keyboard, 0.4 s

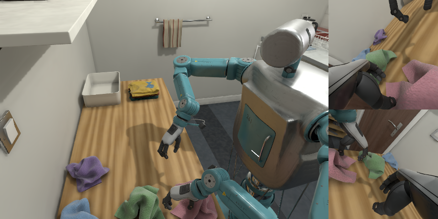R 30 659 631, 0 100 0, -79 0 -61, 37, tips 15 21 124, 21 73 125, 4 73 126. L 61 729 430, 0 100 0, 99 0 -13, 57, tips 15 -11 124, 21 -83 126, 4 -83 125. Base. Camera 772, 0 56 83, 100 0 0

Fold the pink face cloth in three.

L> a4 r13 s1
